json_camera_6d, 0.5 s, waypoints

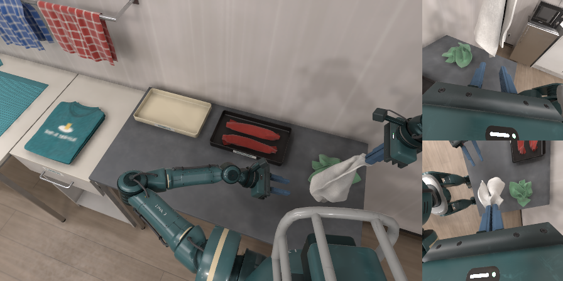R 432 49 752, -21 47 86, 33 -79 51, 2. L 254 159 951, 93 26 25, -9 84 -54, 32. Base. Camera 1122, -3 -56 -83
{"right": {"position": [0.432, 0.049, 0.752], "rotation": [-0.921, -0.388, -0.016, 0.326, -0.795, 0.512], "gripper": 0.002}, "left": {"position": [0.254, 0.159, 0.951], "rotation": [0.348, -0.480, -0.805, -0.095, 0.837, -0.539], "gripper": 0.032}, "base": [0.000, 0.000, 0.000]}

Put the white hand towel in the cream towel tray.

{"right": {"position": [0.432, 0.049, 0.752], "rotation": [-0.921, -0.390, -0.016, 0.327, -0.794, 0.512], "gripper": 0.000}, "left": {"position": [0.297, 0.176, 0.913], "rotation": [0.280, -0.528, -0.802, -0.007, 0.834, -0.552], "gripper": 0.026}, "base": [0.000, 0.000, 0.000]}
